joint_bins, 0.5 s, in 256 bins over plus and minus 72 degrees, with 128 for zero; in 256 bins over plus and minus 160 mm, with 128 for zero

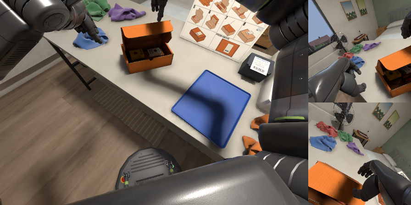R joints 116 36 -88 84 71 -69 49, 659 -154 1025, 14 7 -99, 99 7 14, 48, tips 15 17 124, 21 79 125, 4 80 125, -13 81 122, -28 83 109. L joints 90 32 -59 111 42 -93 77, 580 84 1003, 28 -22 -93, -95 -17 -25, 17, tips 15 -25 124, 15 -70 125, 7 -43 74, -10 -41 66, -22 -39 60. Torso joints 184. Base. Camera 144 -17 1247, 46 -14 -88, -22 -97 4

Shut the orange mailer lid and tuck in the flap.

129 117 123 124 127 127 131 138 128 128 128 128 128 128 128 128 128 128 128 128 128 128 128 129 128 128 128 128 127 128 44 128 128 128 128 128 128 128 128 128 128 128 128 128 128 128 126 128 128 128
